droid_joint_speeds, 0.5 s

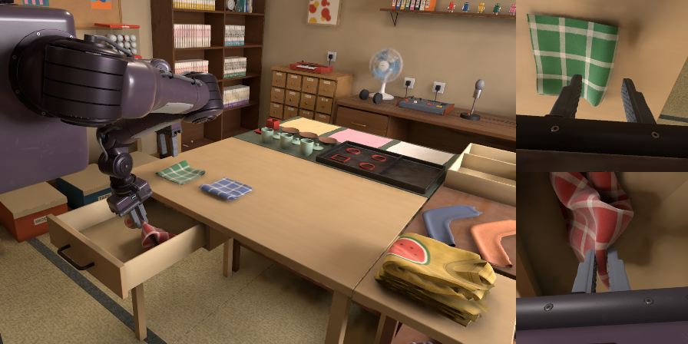R joints 78 -11 -119 87 -66 -28 99, 367 95 754, 30 0 -96, -96 0 -30, 12. L joints 79 33 -86 53 -77 -4 -69, 624 267 858, 7 -7 -100, -3 100 -7, 46. Torso joints 729. Base. Camera -197 -714 1332, 75 54 -39, 60 -80 6

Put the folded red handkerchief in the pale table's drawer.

[-0.04, -0.03, -0.02, 0.00, 0.00, -0.06, 0.05, 0.94, 0.00, 0.00, 0.00, 0.00, 0.00, 0.00, 0.00, 0.58, 0.000, 0.000, 0.000, 0.000]
